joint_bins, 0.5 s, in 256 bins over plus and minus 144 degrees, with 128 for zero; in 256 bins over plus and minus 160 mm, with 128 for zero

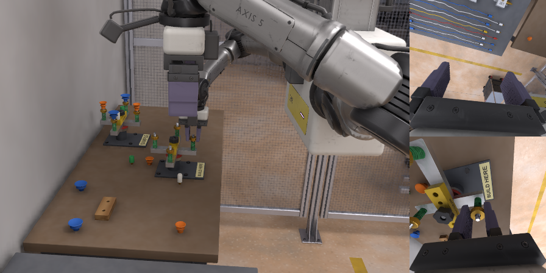R joints 74 73 -101 131 -111 73 158, 346 -330 985, 0 0 -100, -99 12 0, 24. L joints 154 72 -123 106 116 -112 34, 380 440 1387, 0 0 -100, 0 -100 0, 94. Torso joints 447. Base. Camera 379 1058 1592, -5 -92 -40, -100 4 4

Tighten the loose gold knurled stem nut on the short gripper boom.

128 128 128 128 128 128 120 107 128 128 128 128 128 128 128 255 128 128 128 128
